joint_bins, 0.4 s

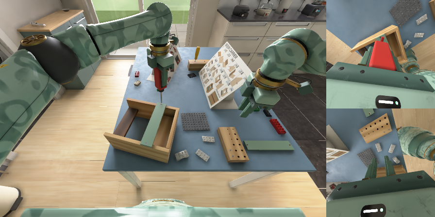R joints 109 63 -102 120 -118 106 -56, 400 -286 294, 0 0 -100, -98 19 0, 22. L joints 99 3 -89 57 130 -114 37, 555 10 311, 0 -1 -100, -81 -58 1, 42. Torso joints 380. Base. Head 0 50. Camera 126 0 632, 64 0 -77, 0 -100 0

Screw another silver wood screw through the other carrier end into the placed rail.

128 128 128 128 128 128 128 52 128 128 128 128 128 128 128 74 128 128 128 128 128 128
